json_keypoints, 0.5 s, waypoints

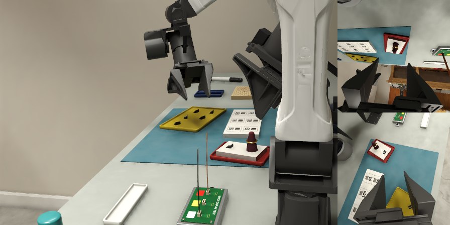R 304 -18 104, -33 55 -77, 85 53 1, 50. L 132 79 102, 57 -10 -82, 19 98 1, 73. Camera 36 765 298, 39 -88 -27, -92 -38 -8
{"right": {"points": [343.6, -84.2, 195.5, 273.8, -36.7, 103.2, 333.3, 0.5, 104.1]}, "left": {"points": [64.3, 90.9, 200.3, 141.1, 124.3, 102.7, 123.5, 33.0, 101.9]}}

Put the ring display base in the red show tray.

{"done": true}
